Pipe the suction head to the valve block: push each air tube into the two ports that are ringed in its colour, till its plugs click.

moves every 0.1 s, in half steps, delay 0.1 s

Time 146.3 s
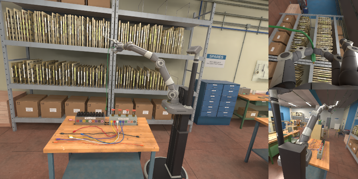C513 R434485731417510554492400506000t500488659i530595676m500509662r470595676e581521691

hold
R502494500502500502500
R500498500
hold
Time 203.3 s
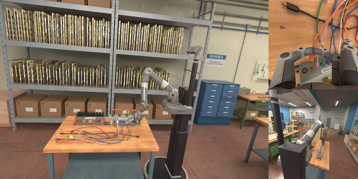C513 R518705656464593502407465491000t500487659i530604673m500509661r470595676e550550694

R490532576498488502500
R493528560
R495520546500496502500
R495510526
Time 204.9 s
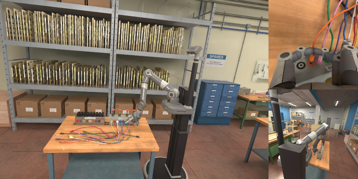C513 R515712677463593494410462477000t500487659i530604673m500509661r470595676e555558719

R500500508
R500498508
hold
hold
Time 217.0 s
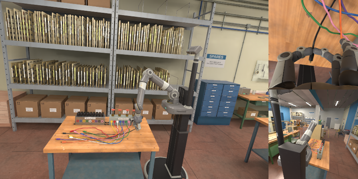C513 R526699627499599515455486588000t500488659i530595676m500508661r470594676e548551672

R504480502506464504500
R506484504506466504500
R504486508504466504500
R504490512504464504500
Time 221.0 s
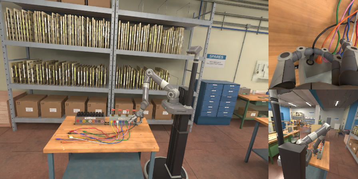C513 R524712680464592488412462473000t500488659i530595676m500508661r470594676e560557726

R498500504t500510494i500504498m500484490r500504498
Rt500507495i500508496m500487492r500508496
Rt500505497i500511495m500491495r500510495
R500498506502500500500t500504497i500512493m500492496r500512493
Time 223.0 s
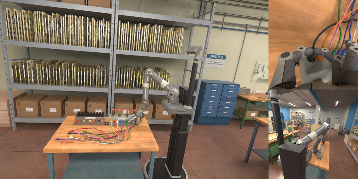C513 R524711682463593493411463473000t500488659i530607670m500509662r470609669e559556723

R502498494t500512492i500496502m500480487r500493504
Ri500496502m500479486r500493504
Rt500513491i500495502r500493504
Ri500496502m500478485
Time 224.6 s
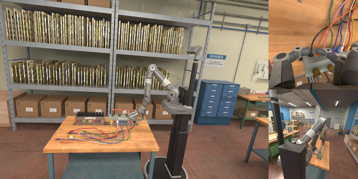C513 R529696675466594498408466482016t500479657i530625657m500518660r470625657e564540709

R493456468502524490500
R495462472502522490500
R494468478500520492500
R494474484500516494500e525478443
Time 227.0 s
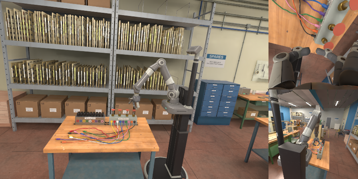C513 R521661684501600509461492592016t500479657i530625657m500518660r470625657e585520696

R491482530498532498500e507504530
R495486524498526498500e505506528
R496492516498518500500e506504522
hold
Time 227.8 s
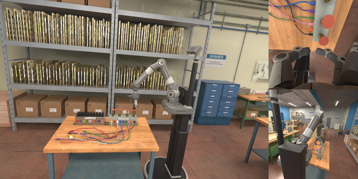C513 R519657690504600506484495599016t500479657i530625657m500518660r470625657e587521704

B499500504
B498500510
B496500518
B495500525
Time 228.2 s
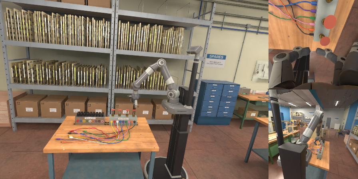C513 R519657688504600506482495598016t500479657i530625657m500518660r470625657e587521703

R500500498 B493500531
B492500537
R500500498 B491500543
B490499549
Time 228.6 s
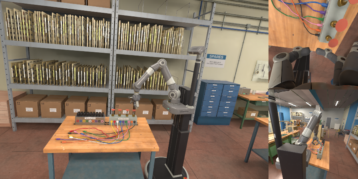C513 R522657676503600507472495596016t500479657i530625657m500518660r470625657e588522699

B488499555
B487499559
B486499564
B486499568
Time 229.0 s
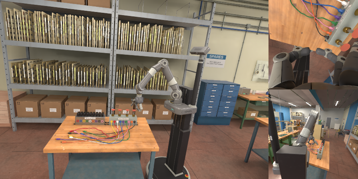C513 R530657656502600507456495589016t500479657i530625657m500518660r470625657e590522690

R501500498 B485499572
B484499575
B483499578
B483499580
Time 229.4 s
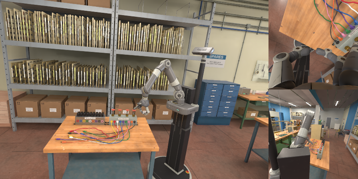C513 R544657632501600507437495577016t500479657i530625657m500518660r470625657e595522680

B483498581
B483498582
B482498582
B482498581
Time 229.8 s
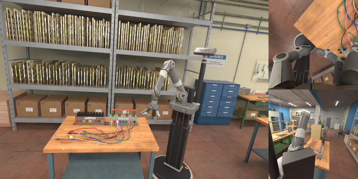C513 R567657611499600507419495559016t500479657i530625657m500518660r470625657e604522670

B483498581
B483498580
B483498578
B484498575
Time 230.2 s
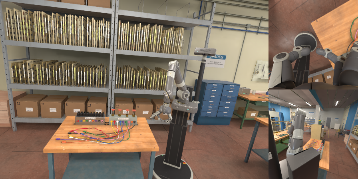C513 R593657596497600507407494537016t500479657i530625657m500518660r470625657e614522662

B485498572
B485498569
B486499566
B487499561
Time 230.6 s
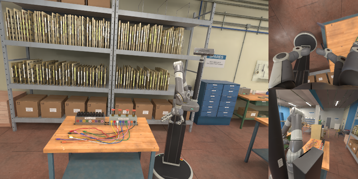C513 R619657589495600506401494515016t500479657i530625657m500518660r470625657e626522658

B488499557
B490499552
R498500500 B491499546
R498500500 B492499540
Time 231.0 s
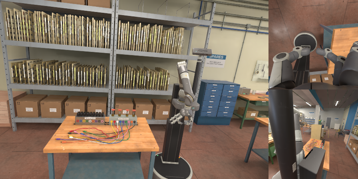C513 R640657588494600505400494498016t500479657i530625657m500518660r470625657e635522657

B493499534
B494499528
B496499521
R498500500 B498499514
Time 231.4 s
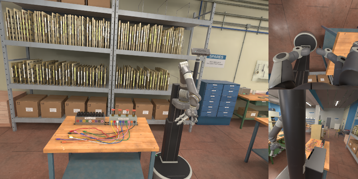C513 R651657589494600504401494489016t500479657i530625657m500518660r470625657e640521657

B499499508
B502499503
B509499501
B518499502
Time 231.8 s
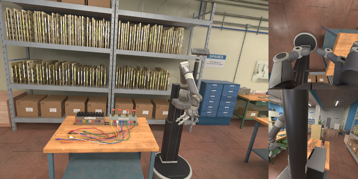C513 R653657588494600504401494487016t500479657i530625657m500518660r470625657e642521657

B527499505
B535500508
B542500509
B549500508
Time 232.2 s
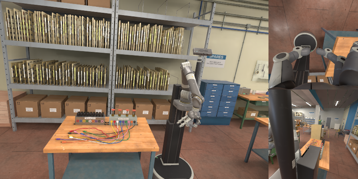C513 R654657575494600504401495488016t500479657i530625657m500518660r470625657e642521646

B555501507
B560501507
B564501505
B567501504
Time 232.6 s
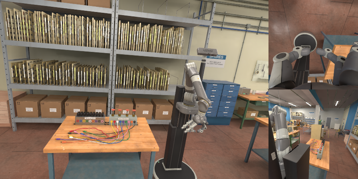C513 R657657551494600504401495488016t500479657i530625657m500518660r470625657e645521622

B568501504
B568502503
B568502503
B566501500
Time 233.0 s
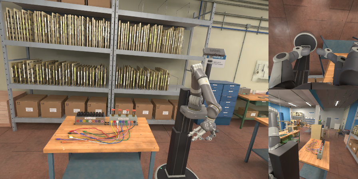C513 R662657520494600504401495487016t500479657i530625657m500518660r470625657e649521592

B563501498
B559501499
B554501500
B548501499
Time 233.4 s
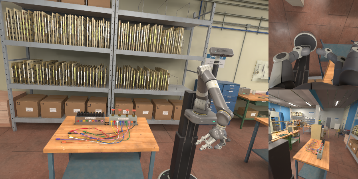C513 R665657493494600504401495487016t500479657i530625657m500518660r470625657e653521564

B541501498
B534501498
B525501498
B517501497
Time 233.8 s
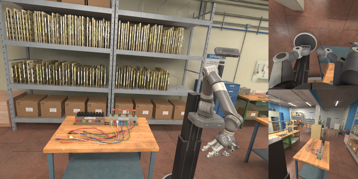C513 R668657476494600505401495486016t500479657i530625657m500518660r470625657e655521546

B508501498
B503501497
B504501493
B510501486
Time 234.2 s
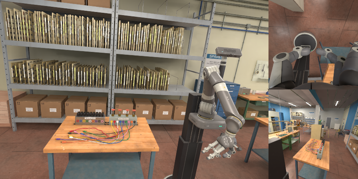C513 R667657473494600504401495487016t500479657i530625657m500518660r470625657e656522541

B515501478
R498502496 B519500470
B523500463
B528500457
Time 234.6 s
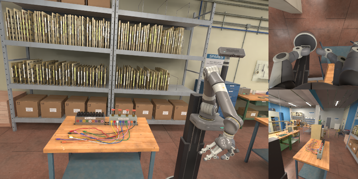C513 R659657467494600505400494494016t500479657i530625657m500518660r470625657e653521537

B532499450
B536499443
B539498438
R498500500 B542498433
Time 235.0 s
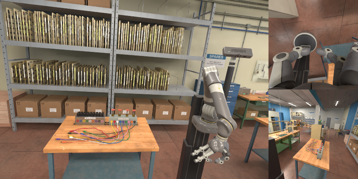C513 R642657457495600505400494508016t500479657i530625657m500518660r470625657e646521528

B545497429
B549496425
B551496422
B553496421
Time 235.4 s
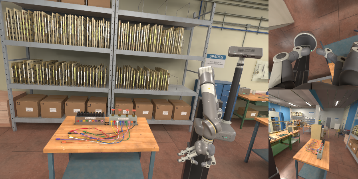C513 R614657449496600506404494529016t500479657i530625657m500518660r470625657e634521517

R498500501 B555495418
R498500501500502500500 B556495416
B557495417
R498500501 B557494417
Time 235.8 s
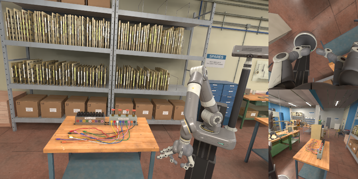C513 R580657446498600507415494553016t500479657i530625657m500518660r470625657e616521508

B558494416
B558495420
B557495422
B555495421
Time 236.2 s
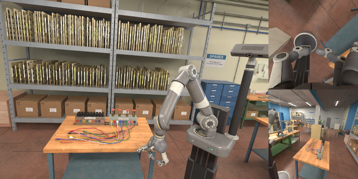C513 R545657453500600507431495573016t500479657i530625657m500518660r470625657e595521503

B554495423
B553495426
R500500500 B551495429
B548496434
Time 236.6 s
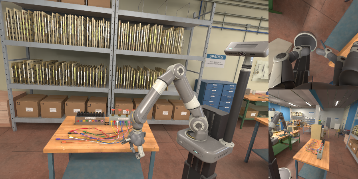C513 R514657467502600507451495587016t500479657i530625657m500518660r470625657e575521503

B545496438
B542496441
B539497446
R500500500 B535497453
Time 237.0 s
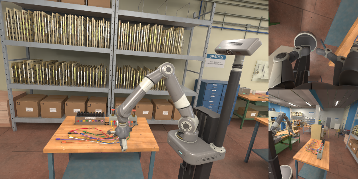C513 R492657483503600507469495595016t500479657i530625657m500518660r470625657e559521507

B531497458
B527498465
B523498474
R502498498500498500500 B518498479
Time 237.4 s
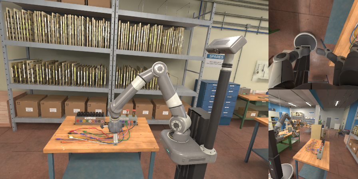C513 R479657497504600506483495598016t500479657i530625657m500518660r470625657e548522512

B513499485
R502500498 B509499490
B505499494
B502499497
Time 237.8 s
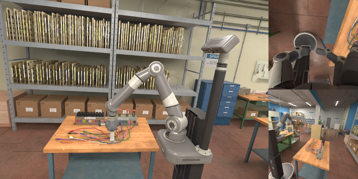C513 R474657502505600506486495599016t500479657i530625657m500518660r470625657e543522514

B504499498
B508499498
R498500500 B513499500
B517499503
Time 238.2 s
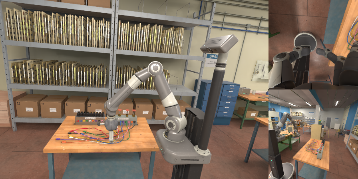C513 R472657502504600506487495599016t500479657i530625657m500518660r470625657e541522514

B522499505
B526499507
B530500510
B533500512
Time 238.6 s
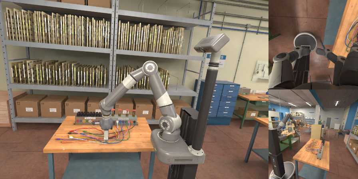C513 R462657503504600506489495599016t500479657i530625657m500518660r470625657e532521514

B538500510
B542500510
B545501510
B548501510
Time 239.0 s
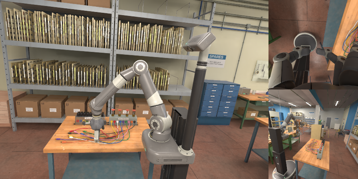C513 R445657501504600506488495599016t500479657i530625657m500518660r470625657e516521512

B552501508
B555502507
B558502506
B561502503
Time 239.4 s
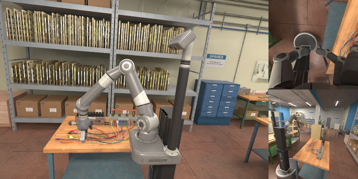C513 R421657496504600506487495599016t500479657i530625657m500518660r470625657e493521509

B563502502
B565502501
B567502499
B569502498
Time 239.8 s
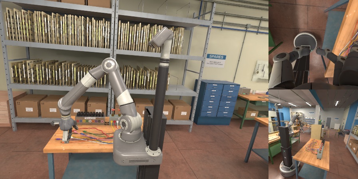C513 R393657492504600506487495599016t500479657i530625657m500518660r470625657e465521505

B571501498
B572501497
B573501497
B574501498
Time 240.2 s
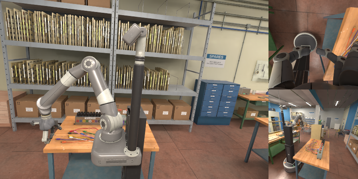C513 R362657488504600506486495599016t500479657i530625657m500518660r470625657e434521500

B574501497
B574501497
B574500497
B574500498
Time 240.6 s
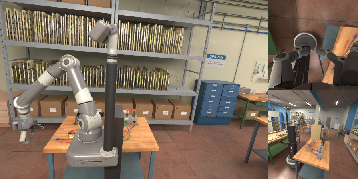C513 R329657484504600506487495599016t500479657i530625657m500518660r470625657e402522496

B573500499
B573501500
B572501500
B570500498
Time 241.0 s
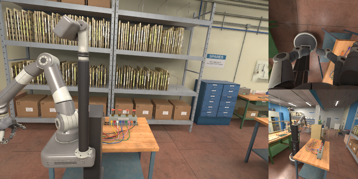C513 R297657479504600506487495599016t500479657i530625657m500518660r470625657e369522492

B569500497
B567500499
B565500499
B562500499
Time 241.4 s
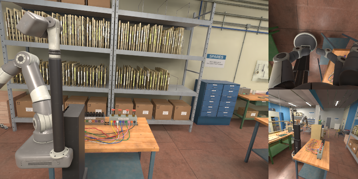C513 R267657476505600506487495599016t500479657i530625657m500518660r470625657e339522488

B560500499
B557500499
B554500499
B551500499
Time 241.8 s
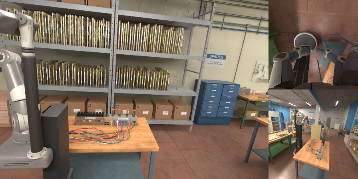C513 R241657473505600506487495599016t500479657i530625657m500518660r470625657e312522485

B548500499
B544500499
B541500499
B537500499
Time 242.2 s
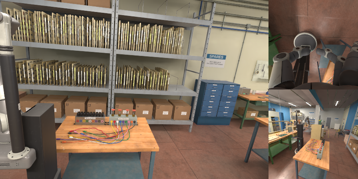C513 R221657470505600506487495599016t500479657i530625657m500518660r470625657e291522482

B533500500
B529500500
B525500500
B520500499
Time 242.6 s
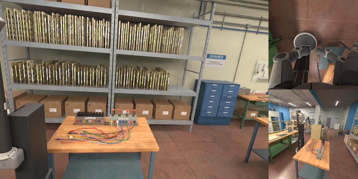C513 R207657469505600506487495599016t500479657i530625657m500518660r470625657e276522480

B516500500
B512500501
B507500501
B503500501
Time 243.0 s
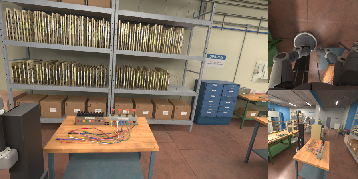C513 R200657468505600506487495599016t500479657i530625657m500518660r470625657e269522480

B503500499
B506500493
B510500485
B515500477
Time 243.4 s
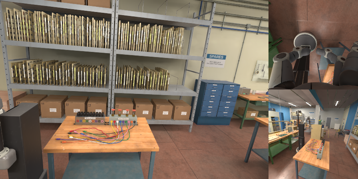C513 R199657470504600506489495599016t500479657i530625657m500518660r470625657e267521480

R498500502 B520499470
B524499464
B528499459
B532498453
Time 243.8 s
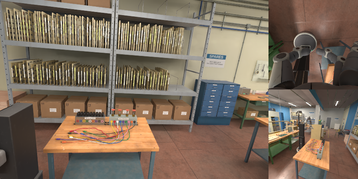C513 R192657481505600505498495600016t500479657i530625657m500518660r470625657e262521484

R500500502 B535498446
B539498443
B543497439
B545497434
